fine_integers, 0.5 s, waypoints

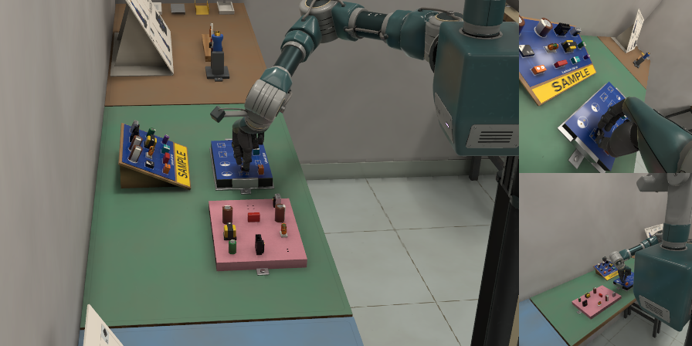R 486 -245 57, -3 -2 -100, 26 -96 1, 11, tips 15 34 125, 24 59 125, 7 62 125, -10 41 65, -21 39 60. Base. Camera 575 1558 954, -6 -89 -46, -100 6 3
48647,-24510,5741,31000,4157,-466,1136,1498,3427,12473,2400,5899,12544,653,6227,12522,-1002,4061,6549,-2119,3879,5954,0,0,0

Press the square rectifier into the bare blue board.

48551,-24698,5104,30991,4152,-461,0,1506,3853,12480,2397,5457,12564,653,5540,12532,-1009,4060,6566,-2089,3886,5966,-7,8,2
